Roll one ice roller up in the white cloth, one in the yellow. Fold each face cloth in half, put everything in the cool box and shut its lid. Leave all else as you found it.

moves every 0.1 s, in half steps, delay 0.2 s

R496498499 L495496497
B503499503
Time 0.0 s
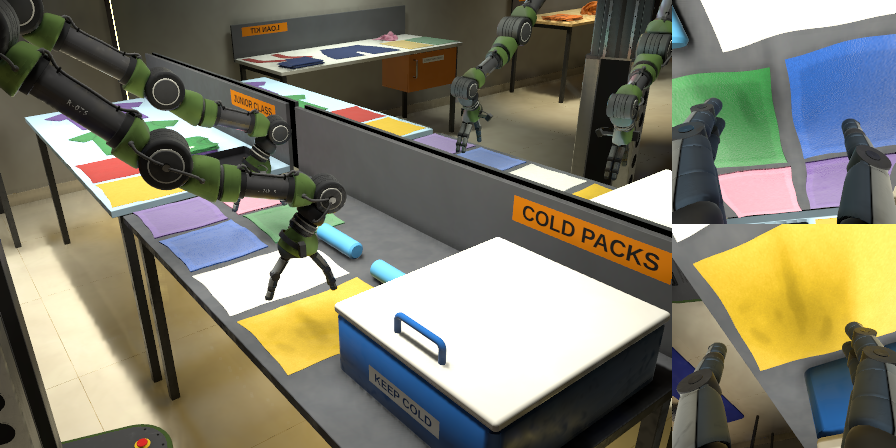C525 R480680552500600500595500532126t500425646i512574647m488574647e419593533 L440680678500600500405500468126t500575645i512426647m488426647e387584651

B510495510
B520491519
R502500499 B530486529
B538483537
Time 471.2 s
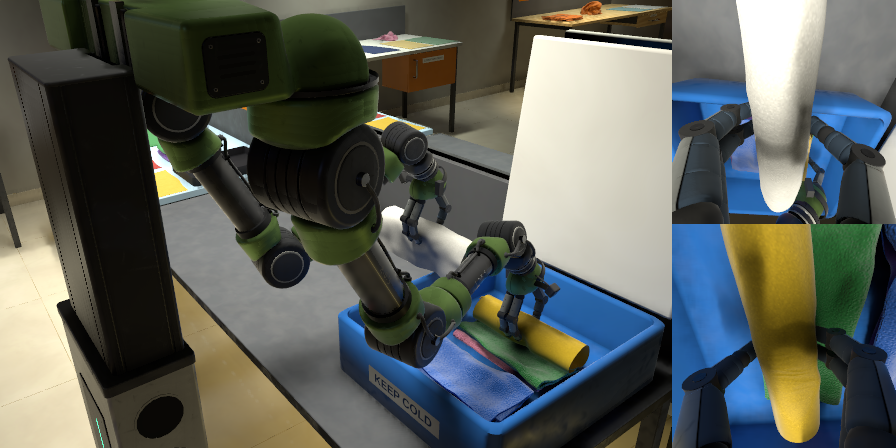C525 R601691525506599492419500441051t500467644i512534647m488536647e529639451 L552651562500600500581500559050t500533644i512465647m488466647e472643521

R498498496
hold
hold
hold
hold
L498496496
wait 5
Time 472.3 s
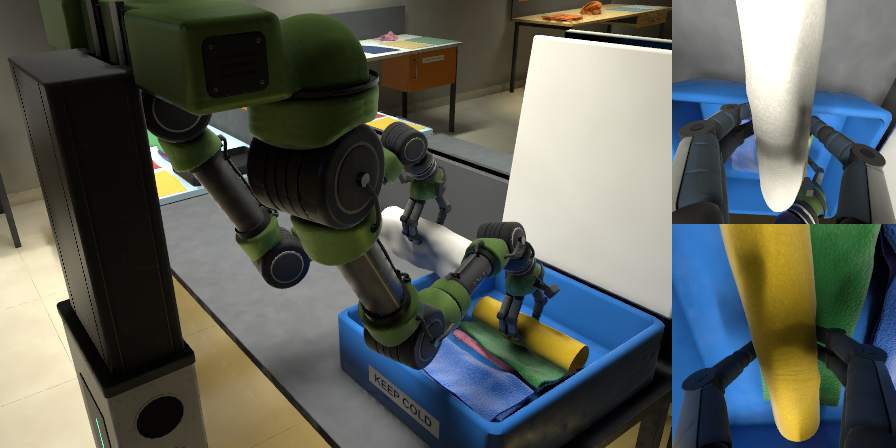C525 R601692524506599491419500441051t500467644i512534647m488536647e529640451 L552651561500600500581500559050t500533644i512465647m488466647e472643521

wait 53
R497498498
R495500497
R495502497
R495502497
R493502496
R494504494
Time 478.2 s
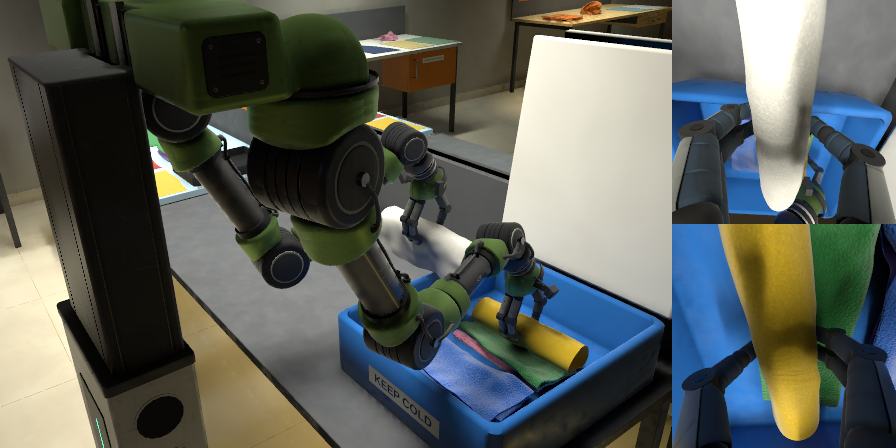C525 R600692524506599491419500441051t500467644i512534647m488536647e529640451 L552651561500600500581500559050t500533644i512465647m488466647e472643520

hold
hold
hold
hold
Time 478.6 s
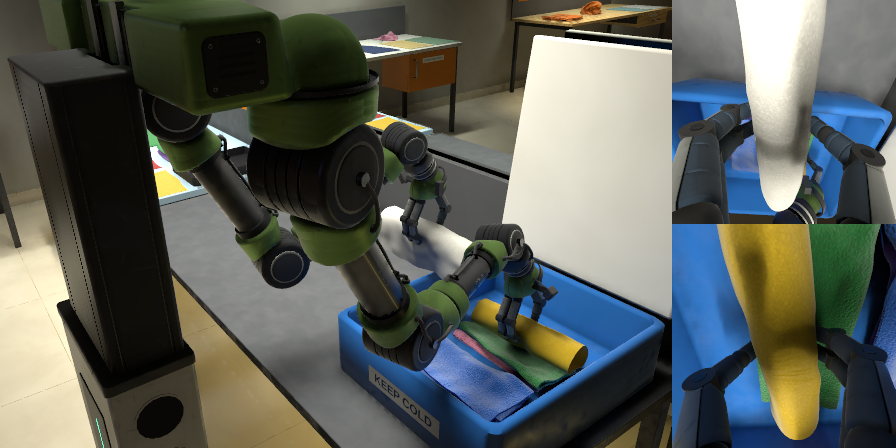C525 R600693524506599492419500441051t500467644i512534647m488536647e528640450 L552651561500600500581500559050t500533644i512465647m488466647e472643521

hold
R498496499500500500500
hold
hold
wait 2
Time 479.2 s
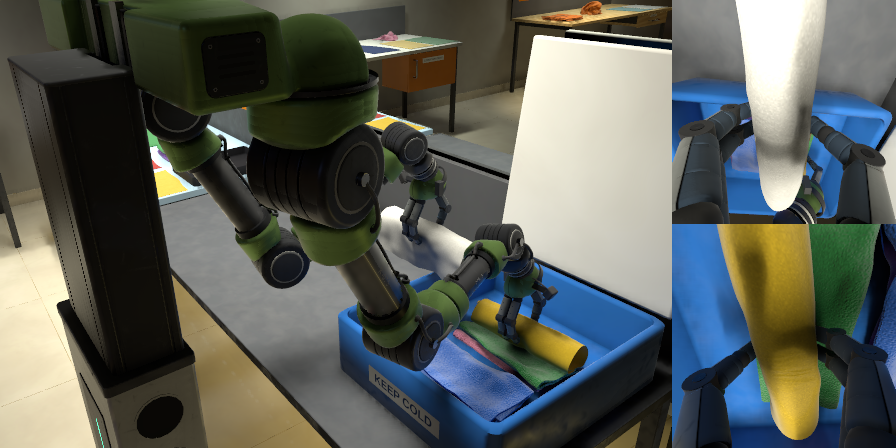C525 R600692524506599491419500441051t500467644i512534647m488536647e528640450 L552651561500600500581500558050t500533644i512465647m488466647e472643521

R499498497t500522494i500482496m500479495
Rt500508499i500494499m500492499
Rt500492501i500506500m500504500
Rt500488501i500509500m500508500
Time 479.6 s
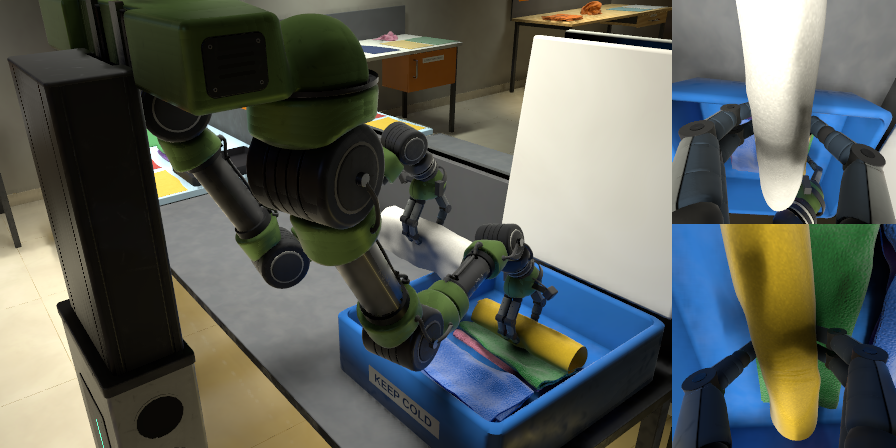C525 R600692524506599491419500441051t500467644i512535647m488536647e528640450 L552651561500600500581500558050t500533644i512465647m488466647e472643521

R498498499t500486501i500511500m500510500
Rt500491501i500507500m500507500
Rt500497500i500503500m500503500
hold
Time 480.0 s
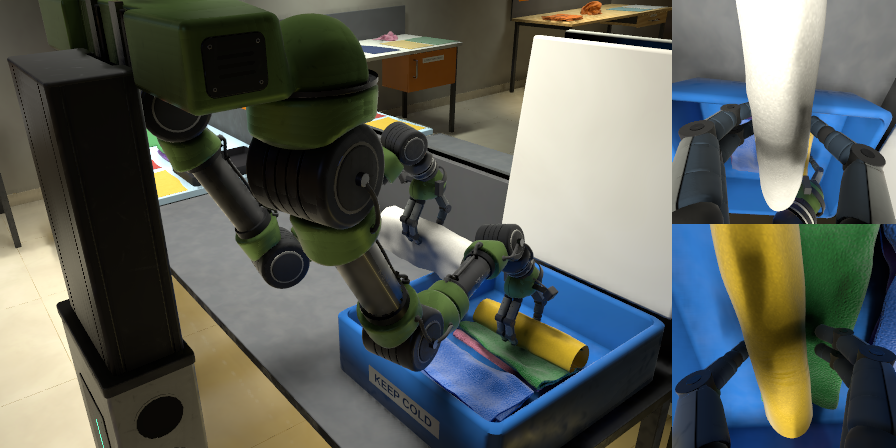C525 R600693524506599491419500441072t500455646i512543647m488543647e528640450 L552651561500600500581500558050t500533644i512465647m488466647e472643521

Rt500501500
Rt500501500
hold
hold
hold
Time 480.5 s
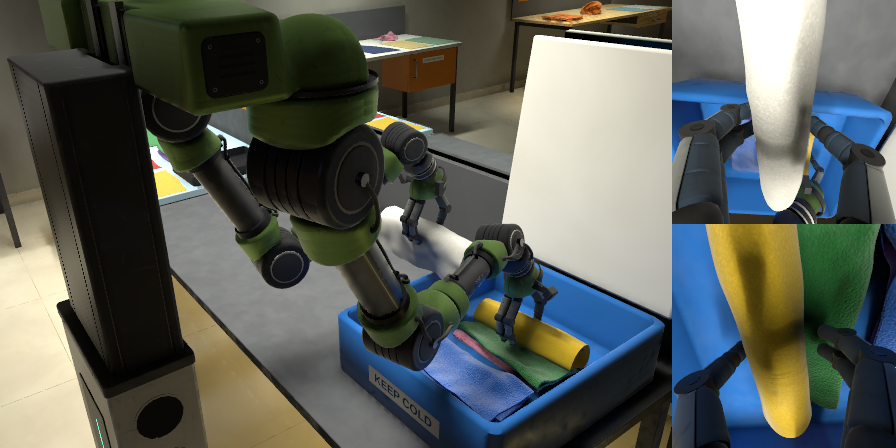C525 R600693524506599491419500441074t500454646i512545647m488545647e528640450 L552651561500600500581500558050t500533644i512465647m488466647e472643521

hold
hold
hold
hold
hold
R498500499
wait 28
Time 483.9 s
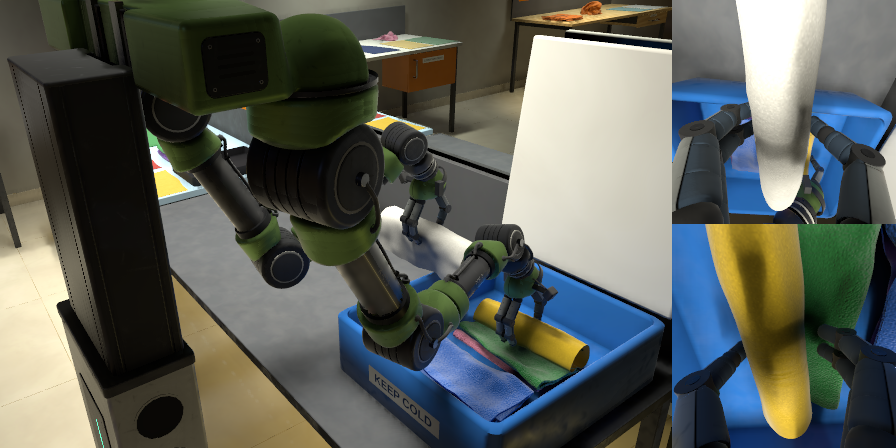C525 R600693524506599491419500441074t500454646i512545647m488545647e528640450 L552651561500600500581500559050t500533644i512465647m488466647e472643521

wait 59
R498496499
R499490502
R502482504
R502472504
R503462502502500501500
R501454498503500502500
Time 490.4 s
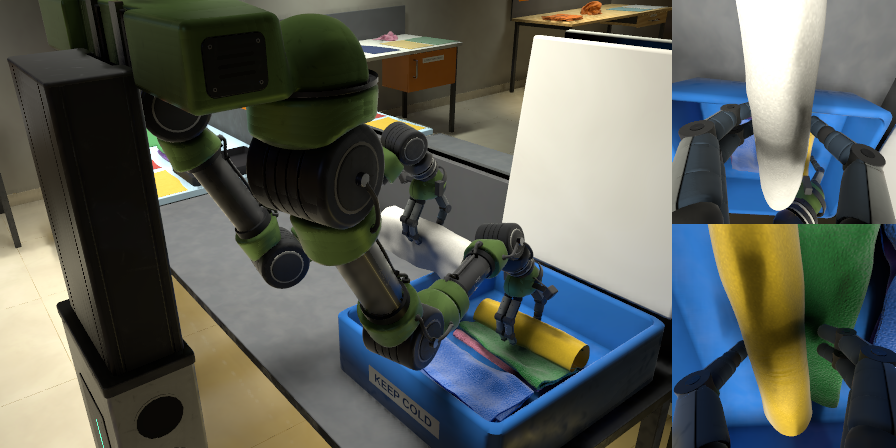C525 R600692524506599491419500441074t500454646i512545647m488545647e529640451 L552651561500600500581500559050t500533644i512465647m488466647e472643521

R502450497505500503500
R501446494505500503500
R503446490505500503500
R503446488507500504500
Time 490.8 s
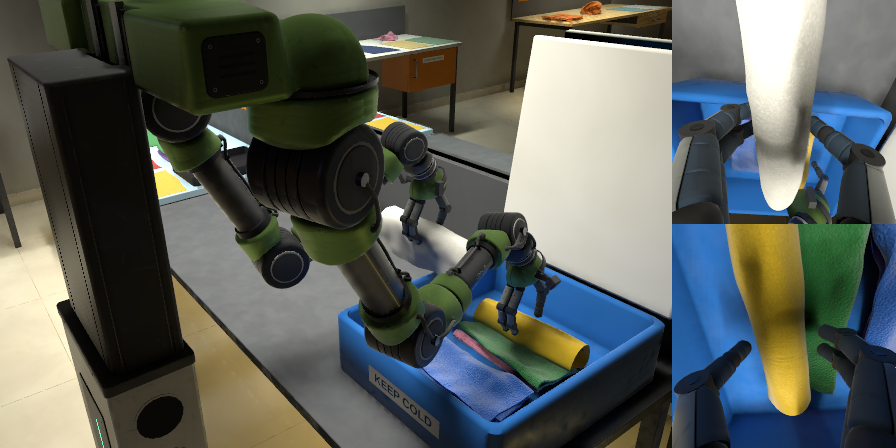C525 R601686525505600493419500441074t500454646i512545647m488545647e529639451 L552651561500600500581500559050t500533644i512465647m488466647e472643521

R503448483507500504500
R501450482507500504500
R501454479507500504500
R503460480508500502500
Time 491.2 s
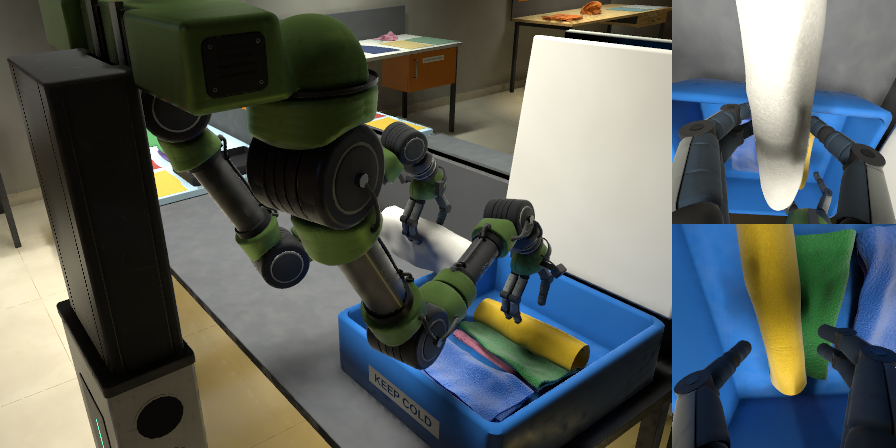C525 R601677524504600496419501441074t500454646i512545647m488545647e530639450 L552651561500600500581500558050t500533644i512465647m488466647e472643521

R503466480
R501478487504500500500
R498488492502500501500
hold
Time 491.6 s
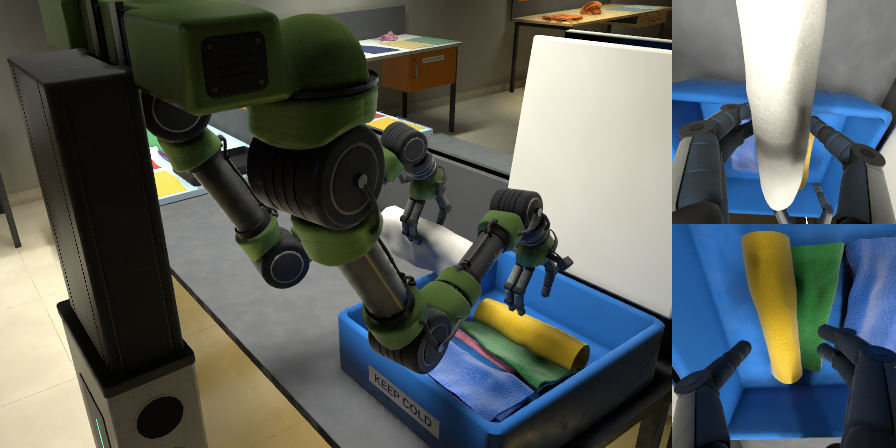C525 R602671521502600500419502441074t500454646i512545647m488545647e531640448 L552651561500600500581500558050t500533644i512465647m488466647e472643521

hold
hold
hold
hold
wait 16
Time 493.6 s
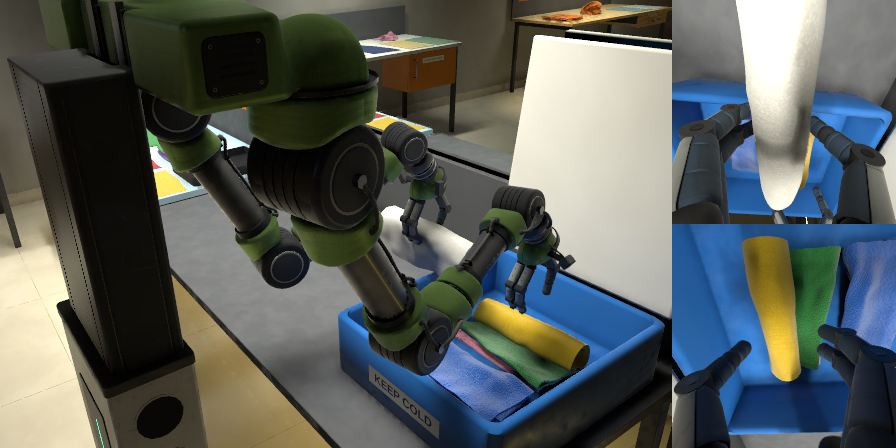C525 R602670520501600501419502441074t500454646i512545647m488545647e531640448 L552651561500600500581500558050t500533644i512465647m488466647e472643521

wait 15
R500486488500502500500
R502474478
R503462464501504498500
R501456456501504498500
R501452449504506498500
R499450443504506498500 L499496497
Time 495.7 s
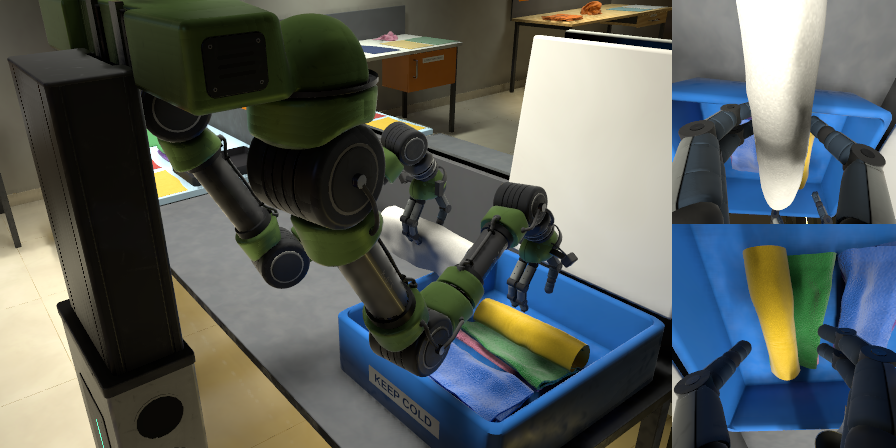C525 R602667517502600501419502442074t500454646i512545647m488545647e531640447 L552651561500600500581500559050t500533644i512465647m488466647e472643521

R501448437502508497500 L505496489
R499450432502510497500 L512496479
R499450425502512497500 L520496470
R499452420504514498500 L525496466
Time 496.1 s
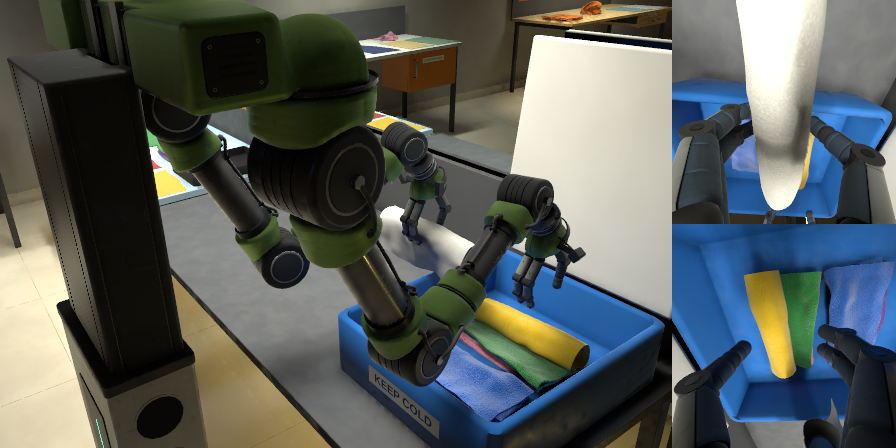C525 R603659509503600503417505445073t500454646i512545647m488545647e530642443 L552651561500600500581500559050t500533644i512465647m488466647e472643520

R497454416505516496500 L528496461501500498500
R494456414506518494500 L530496458
R490458412506520494500 L534496453
R491460410506522494500 L535496451
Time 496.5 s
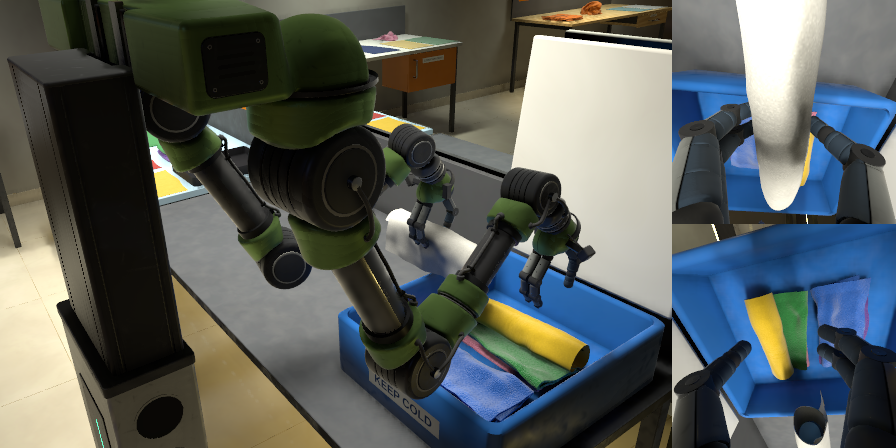C525 R603651497506600505413507451073t500454646i512545647m488545647e529644439 L556651556500600500581500559050t500533644i512465647m488466647e474642519

R493464411505522496500 L538498448
R496468414505522496500 L539498447
R497472416505520496500 L542500443
R499476420505520496500 L543500442
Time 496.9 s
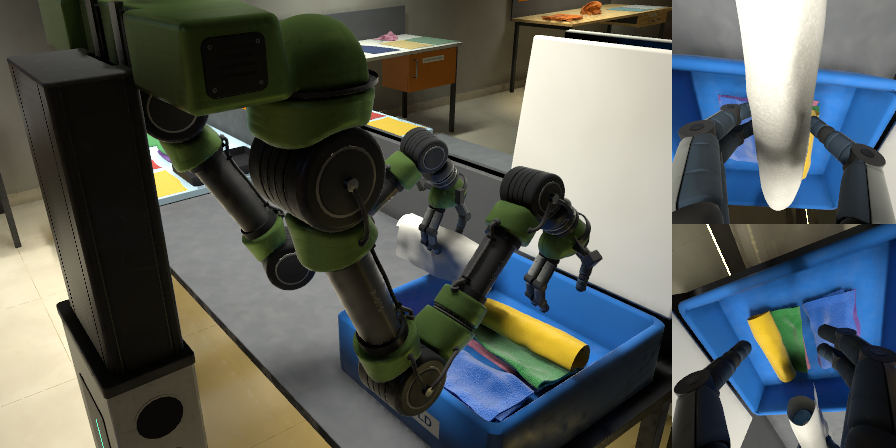C525 R602645483510599508408512462073t500454646i512545647m488545647e526646433 L562651549500600500581500559050t500533644i512465647m488466647e477641516

R500478427504520498500 L544502440
R499480432503518499500 L544504440
R501482440503518499500 L544508440
R502486447503514499500 L544510440
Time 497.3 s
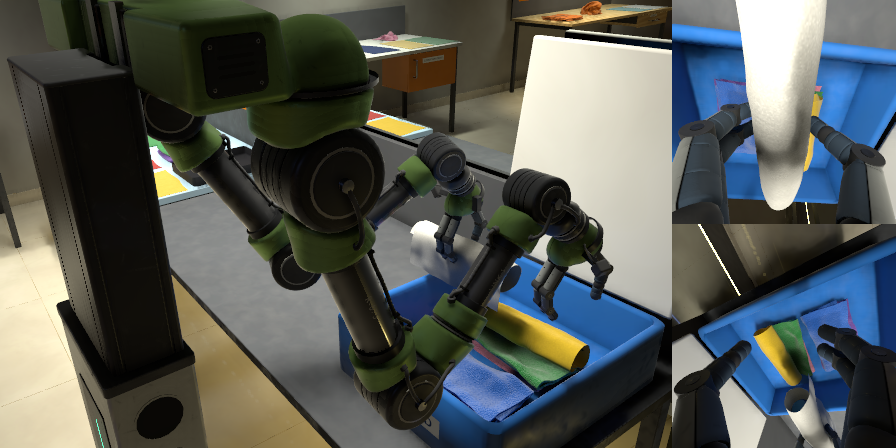C525 R602641470513599510405515473073t500454646i512545647m488545647e524648428 L569652540500600500581500559050t500533644i512465647m488466647e481639513

R500490465503510499500 L540514442
L538514446
L534522448
R497498498 L534528453
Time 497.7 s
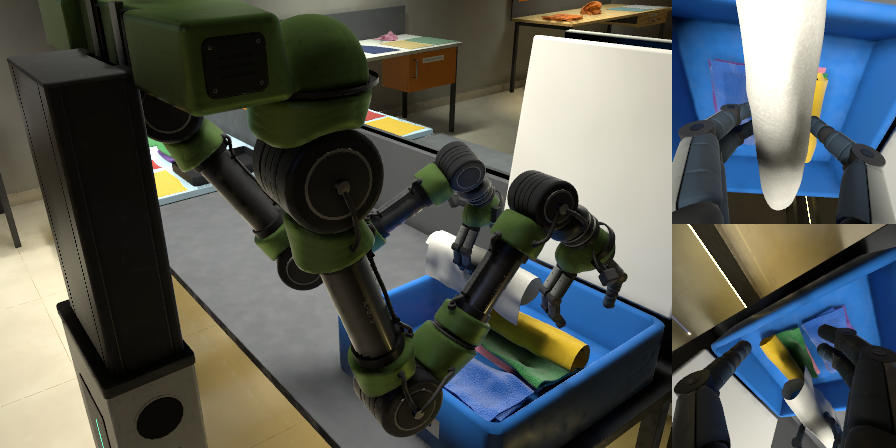C525 R603639462514599510403515481073t500454646i512545647m488545647e524648426 L577654530500600500581500559050t500533644i512465647m488466647e486637510

L529536457
L526542462
L519546469
L514546478
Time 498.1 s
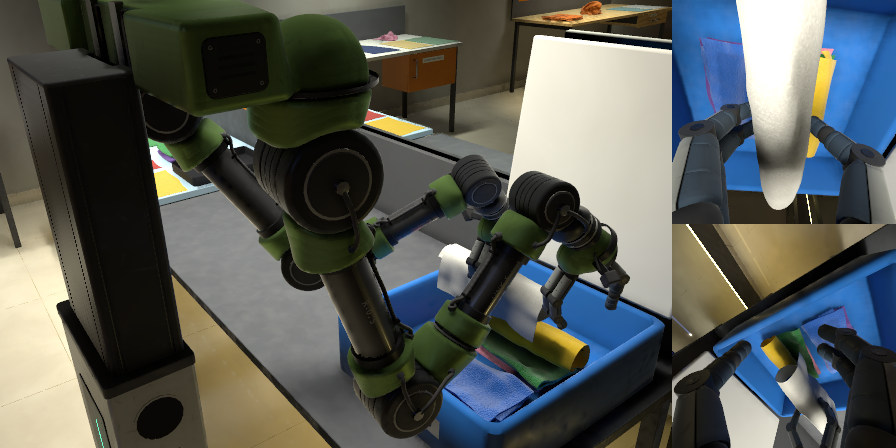C525 R603639461514598511403515482073t500454646i512545647m488545647e524648425 L583659522500600500581500559050t500533644i512465647m488466647e488636507

L507546485
L502544489
L500540493
L499536495
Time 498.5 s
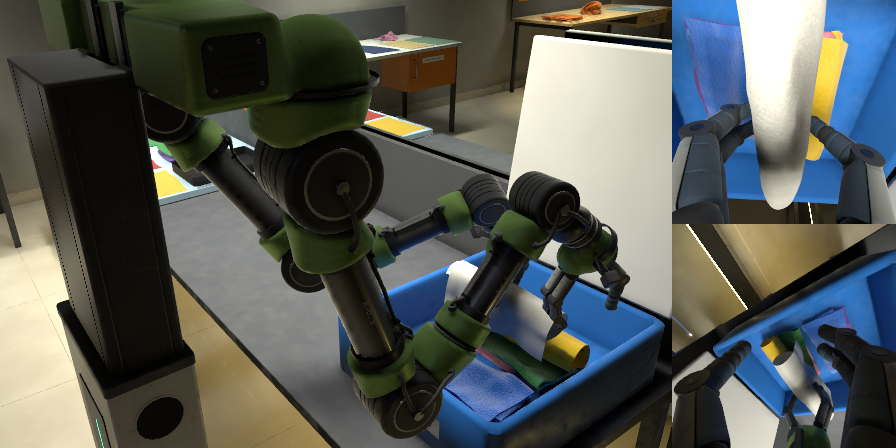C525 R603639461514598511403515482073t500454646i512545647m488545647e524648425 L586667518500600500581500559050t500533644i512465647m488466647e488636505

L498522496
hold
L497500501
hold
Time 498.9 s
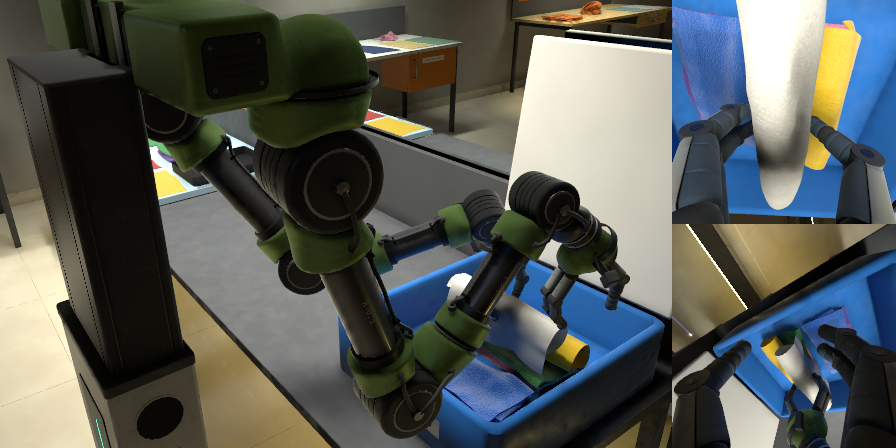C525 R603639461514599511403515482073t500454646i512545647m488545647e524648425 L586673517500600500581500559050t500533644i512465647m488466647e487637504

hold
hold
hold
R496498502 L496496502500498500500
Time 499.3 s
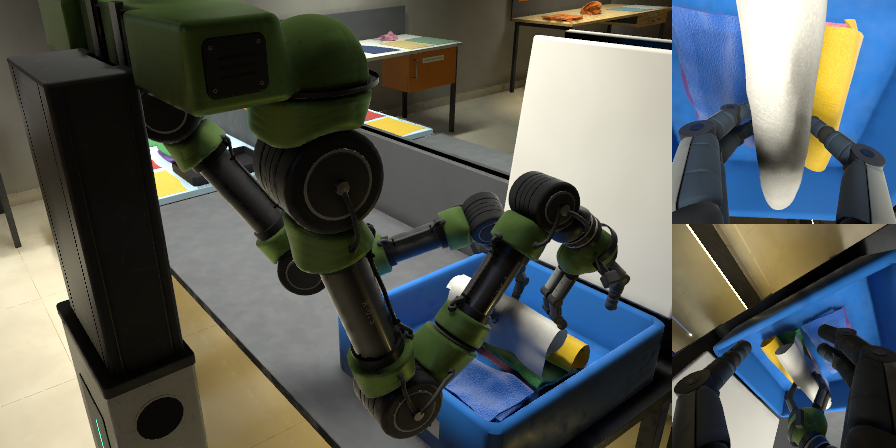C525 R603639461514598511403515482073t500454646i512545647m488545647e524648425 L586674517500600500581500559050t500533644i512465647m488466647e487637504

hold
hold
R495498501
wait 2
L502498504
L508500507
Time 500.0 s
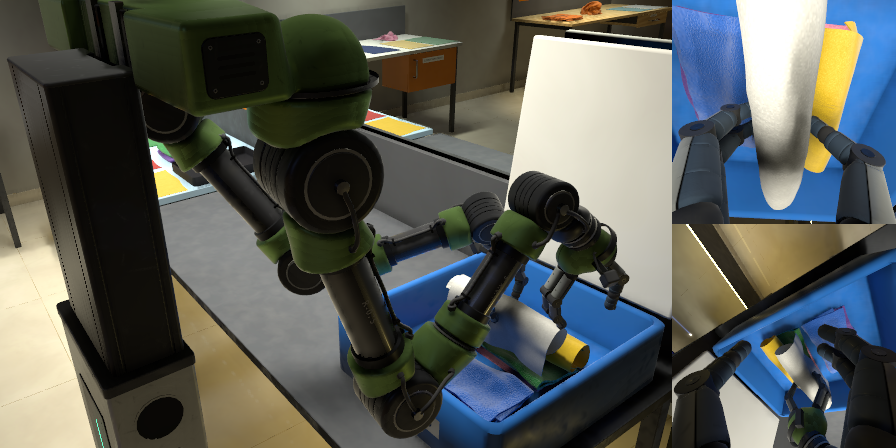C525 R603639461514598511403515482073t500454646i512545647m488545647e524648426 L586674517500600500581500559050t500533644i512465647m488466647e487637504

L511504509500502500500
L512506507
L507510504
L503512499
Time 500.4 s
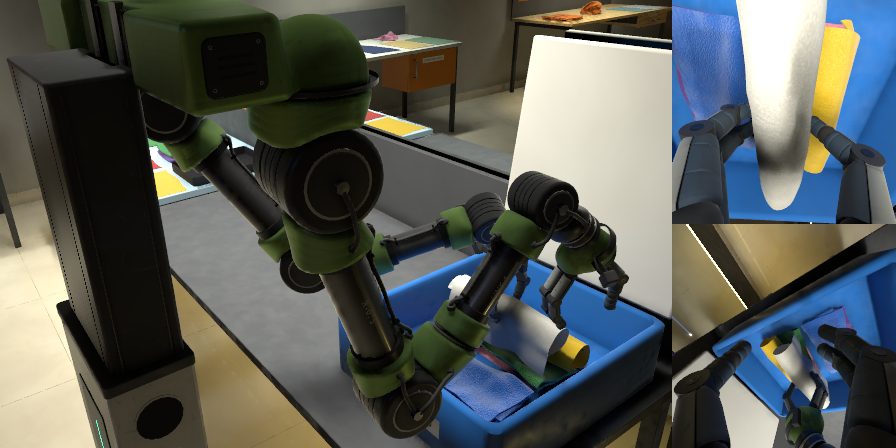C525 R603639461514598511403515482073t500454646i512545647m488545647e524648426 L587675518500600500581500559050t500533644i512465647m488466647e488636505

L497516498
L491516495
L486516492
L481514489
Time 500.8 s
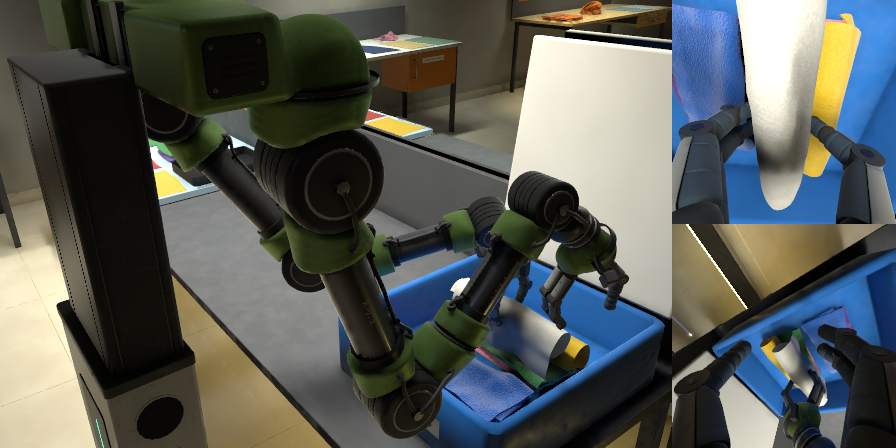C525 R603639461514598511403515482073t500454646i512545647m488545647e524648426 L588677518500600500581500559050t500533644i512465647m488466647e489635505

L479512485
L477510484
L474510484498500499500
L474510484
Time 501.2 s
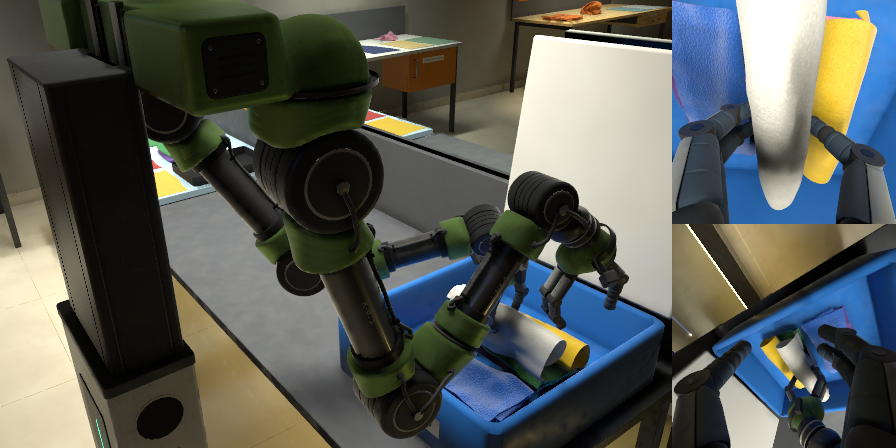C525 R603639461514599511403515482073t500454646i512545647m488545647e524648425 L586680517500600501581500559050t500533644i512465647m488466647e486637504

L476512485
L478512486
L479514488
L481512489
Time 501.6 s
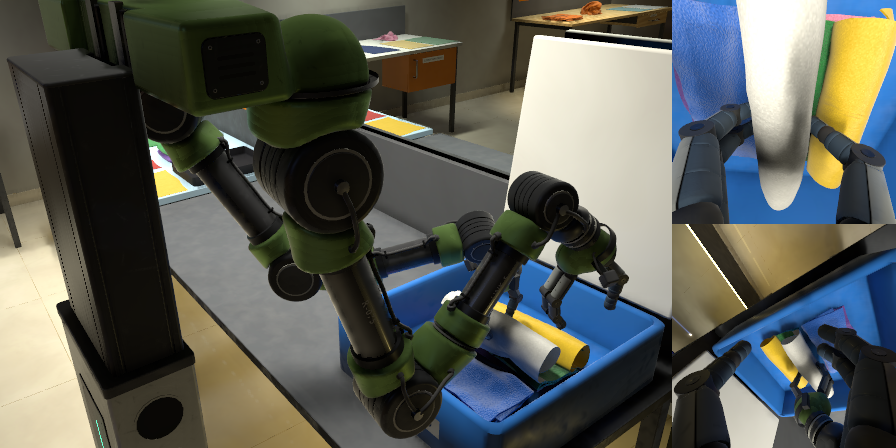C525 R603639461514599511403515482073t500454646i512545647m488545647e524648425 L582683514500600500581500559050t500533644i512465647m488466647e483639503

L481514489
L485514491
L488514493
L490514494
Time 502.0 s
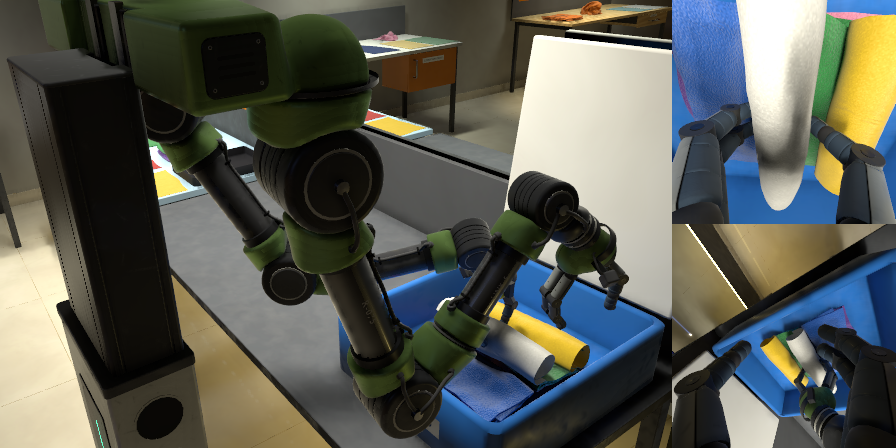C525 R603639461514599511403515482073t500454646i512545647m488545647e524648425 L580685512500600500581500558050t500533644i512465647m488466647e480641503

L490514497
L492512498
hold
hold
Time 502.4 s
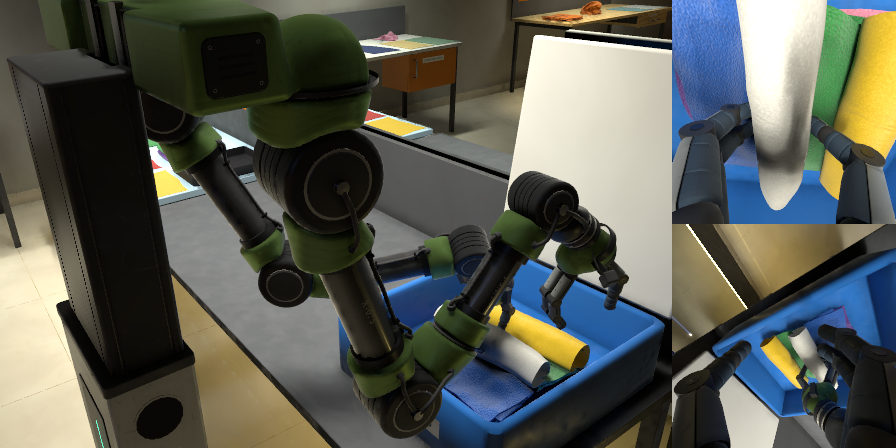C525 R603639461514598511403515482073t500454646i512545647m488545647e524648425 L579688511500600500581500559050t500533644i512465647m488466647e478642502

hold
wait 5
L497500501
L498502499
L497506498
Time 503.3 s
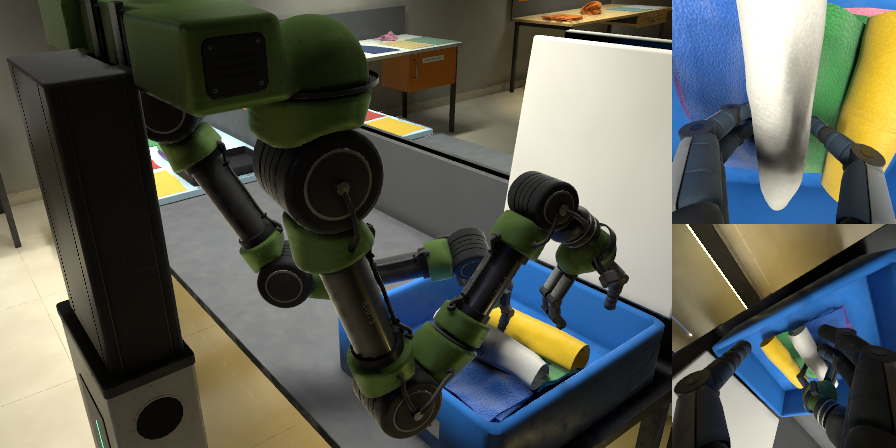C525 R603639461514599511403515482073t500454646i512545647m488545647e524648425 L578689511500600500581500559050t500533644i512465647m488466647e478642502

L497506498
L496506500
L496506500
L496506500
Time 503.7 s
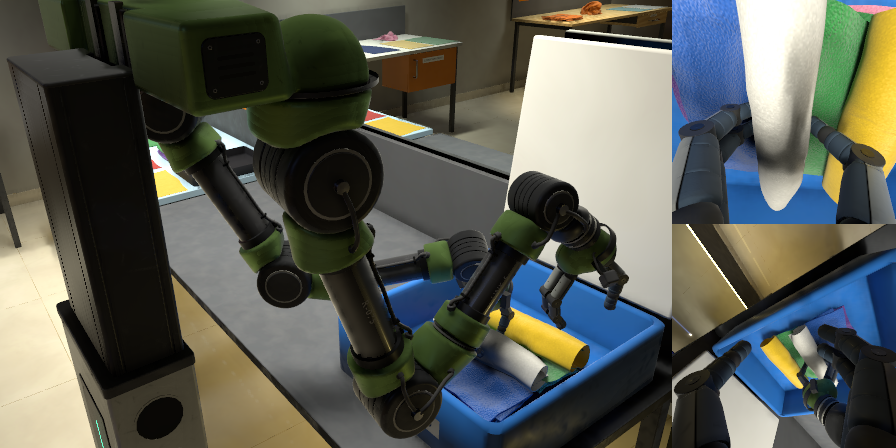C525 R603639461514599511403515482073t500454646i512545647m488545647e524648426 L578691511500600500581500559050t500533644i512465647m488466647e478642502

L496504500
L498502499
hold
hold
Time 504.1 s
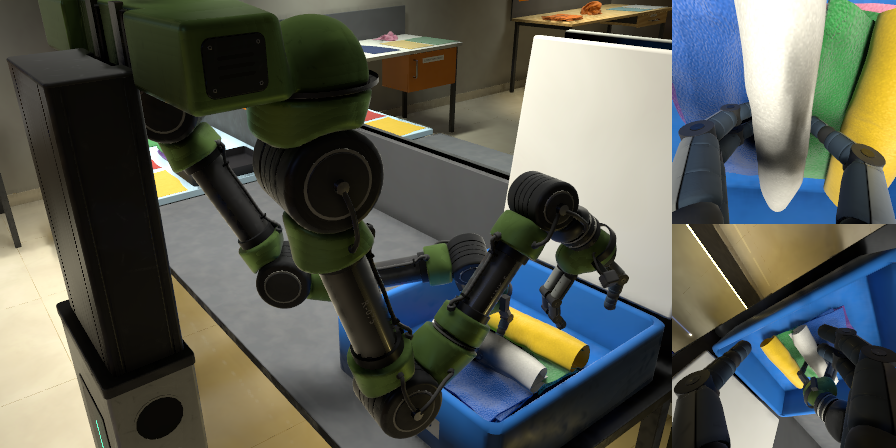C525 R603639461514598511403515482073t500454646i512545647m488545647e524648425 L578692511500600500581500559050t500533644i512465647m488466647e477642502

L497496501
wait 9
L498498499
L497500501
L497504501
L496504500502498501500
L496506500
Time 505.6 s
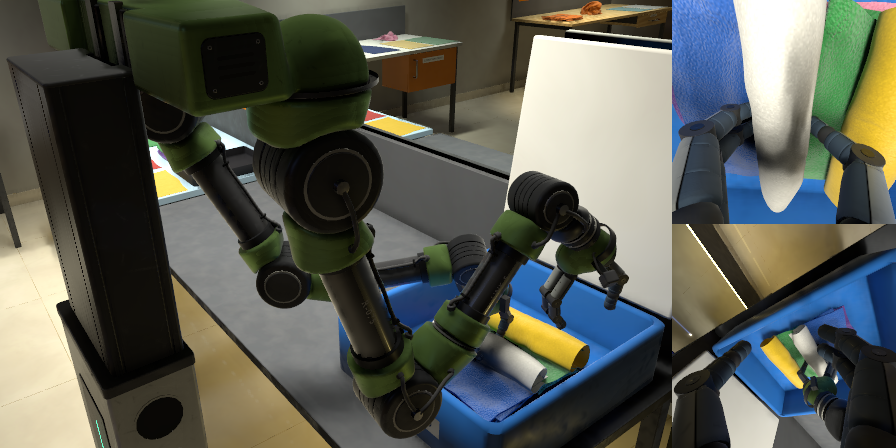C525 R603639461514598511403515482073t500454646i512545647m488545647e524648425 L578693511500600500581500559050t500533644i512465647m488466647e477642502

hold
L497502501500500500500
hold
hold
